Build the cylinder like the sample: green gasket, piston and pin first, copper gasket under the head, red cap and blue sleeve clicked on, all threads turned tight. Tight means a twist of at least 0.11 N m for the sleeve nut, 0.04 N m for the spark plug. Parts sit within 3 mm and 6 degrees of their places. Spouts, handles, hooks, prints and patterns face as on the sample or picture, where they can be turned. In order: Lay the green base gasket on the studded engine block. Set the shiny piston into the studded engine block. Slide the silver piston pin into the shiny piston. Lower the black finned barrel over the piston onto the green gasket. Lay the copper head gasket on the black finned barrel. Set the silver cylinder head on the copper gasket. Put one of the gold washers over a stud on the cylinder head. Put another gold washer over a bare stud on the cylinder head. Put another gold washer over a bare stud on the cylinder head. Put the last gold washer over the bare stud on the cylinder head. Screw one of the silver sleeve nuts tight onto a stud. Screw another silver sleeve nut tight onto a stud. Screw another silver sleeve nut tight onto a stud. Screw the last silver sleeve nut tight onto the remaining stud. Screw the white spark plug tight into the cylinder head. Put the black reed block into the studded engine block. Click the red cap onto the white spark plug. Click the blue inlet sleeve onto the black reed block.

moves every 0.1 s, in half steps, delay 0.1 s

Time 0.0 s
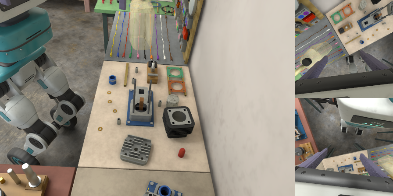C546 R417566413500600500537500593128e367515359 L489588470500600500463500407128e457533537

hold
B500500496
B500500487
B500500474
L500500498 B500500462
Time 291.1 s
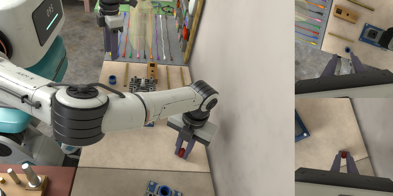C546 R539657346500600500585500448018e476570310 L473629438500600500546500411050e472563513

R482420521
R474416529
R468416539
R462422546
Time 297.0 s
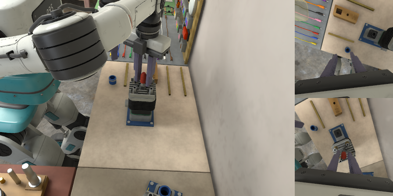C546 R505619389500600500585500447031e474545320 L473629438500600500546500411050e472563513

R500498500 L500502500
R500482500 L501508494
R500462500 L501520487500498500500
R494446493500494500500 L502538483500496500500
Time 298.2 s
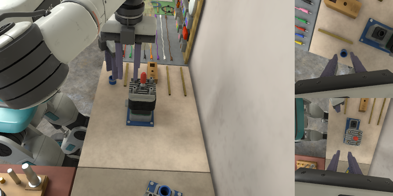C546 R491603372501600500600499505031e463543302 L474649432500600500550500413050e478574507

R457522445500442502500
R467524457500456502500
R479522472498472500500
R491512488498486500500
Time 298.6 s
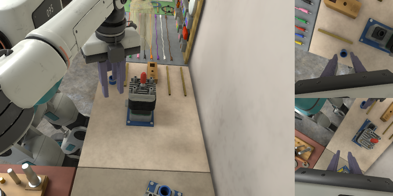C546 R483607360500600501589499545031e455551290 L473649432500600500550500413050e478573507

R497504497
hold
R500500500
L500502500
L498512500500498500500
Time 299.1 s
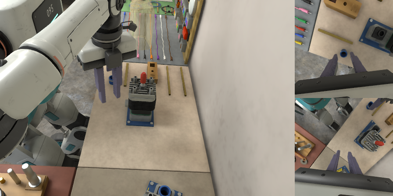C546 R481609358500600500586500551031e454552289 L474649432500600500550500413050e478573507

L498524500
L500532500
L500536502
L500528502
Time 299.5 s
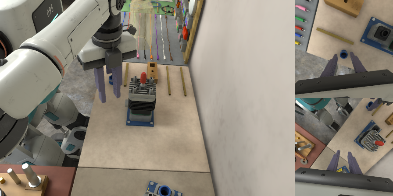C546 R481609358500600500586500551031e454552289 L473655432500600500551500414050e478577506

L500520500500500500468
L500512500
hold
L500500500
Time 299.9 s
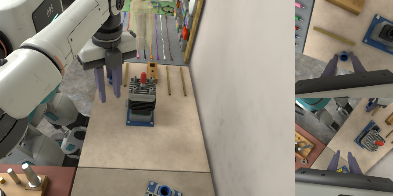C546 R481609358500600500586500551031e454552289 L473658432500600500551501414037e478579506

hold
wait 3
L503482497500498500500
L512462491500494500500
L530450478500486500500
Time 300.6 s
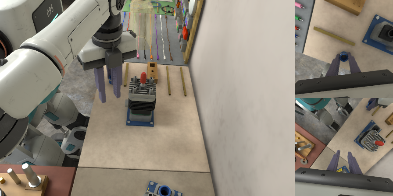C546 R481609358500600500586500551031e454552289 L474657432500600500551500414030e478578506

L548446468500478500500
L562448458500472500500
L567456453500468498500
L569466452500466498500e519478452
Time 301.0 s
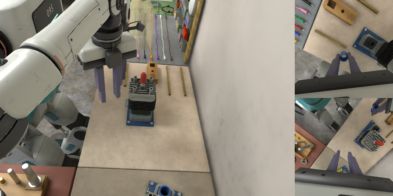C546 R481609358500600500586500551031e454552289 L483645425499600500564501423030e481572500

L569476452500468498500e518482448
L567486455500470498500e516490449
L560496458500472498500
L542510471498480499500
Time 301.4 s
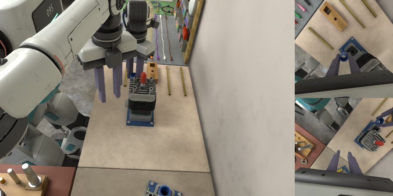C546 R481609358500600500586500551031e454552289 L498640415500600501581501442030e485569488

L523520486498490499500
L509516496500496498500
hold
hold
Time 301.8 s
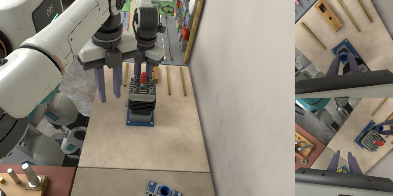C546 R481609358500600500586500551031e454552289 L505642410500600500587500450030e487570483

hold
L500502500
L498506499
L498510499
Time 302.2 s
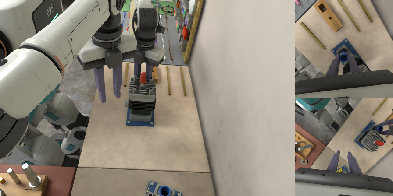C546 R481609358500600500586500551031e454552289 L505643410500600500587500450030e487570483

L500510500
L500510500
L500508500
hold
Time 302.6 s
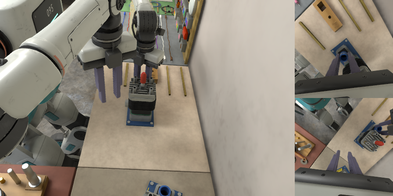C546 R481609358500600500586500551031e454552289 L504645410500600500587500450030e487571483

L500502500
hold
hold
L500510500
L500520500
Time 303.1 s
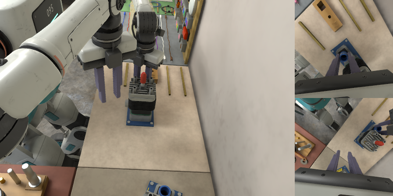C546 R481609358500600500586500551031e454552289 L504645410500600500587500450030e487572483

L500520500
L498524500
hold
hold
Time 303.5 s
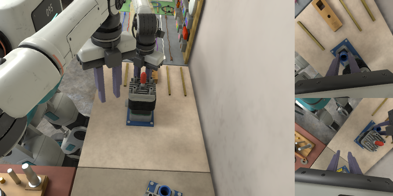C546 R481609358500600500586500551031e454552289 L505647410501600500587500450030e487573483

L498512500
L498502500
L498494500
L498490500
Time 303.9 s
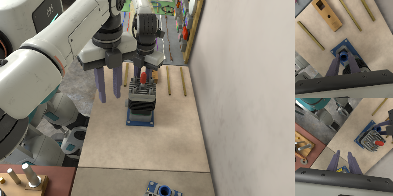C546 R481609358500600500586500551031e454552289 L505646410500600500587500450030e487573483

hold
hold
hold
L500504500
L500510500500500502513
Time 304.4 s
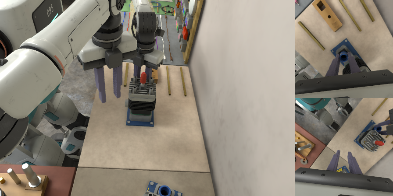C546 R481609358500600500586500551031e454552289 L504645410501600500587499450030e487572483

hold
hold
hold
hold
